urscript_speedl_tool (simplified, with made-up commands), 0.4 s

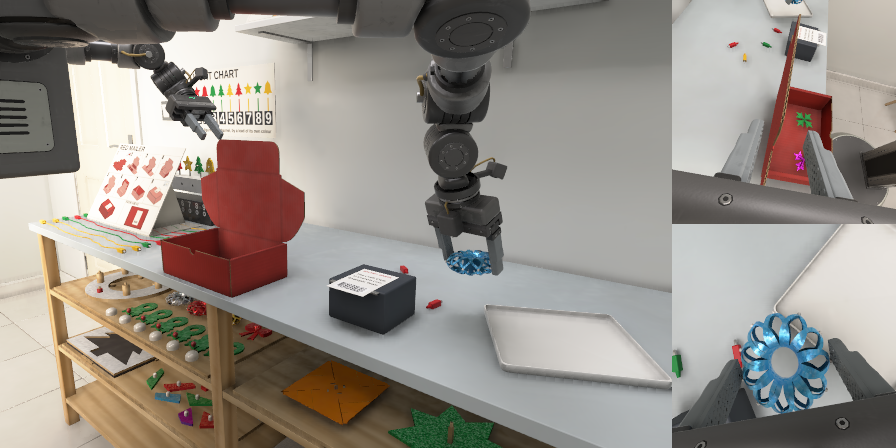R 234 228 727, 30 92 26, 65 0 -76, 84. L -310 30 1118, 60 64 -48, -62 -1 -79, 40. Base. Camera 1149, 0 22 97, 100 -1 0

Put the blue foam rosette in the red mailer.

right: speedl(in_tool([-0.110, -0.197, -0.058, 0.04, 0.00, -0.10]), a=5)
right: rq_move(69)
left: speedl(in_tool([0.000, 0.000, 0.000, 0.00, 0.00, 0.00]), a=5)
left: rq_move(162)
set_base([0.000, 0.000, 0.000])
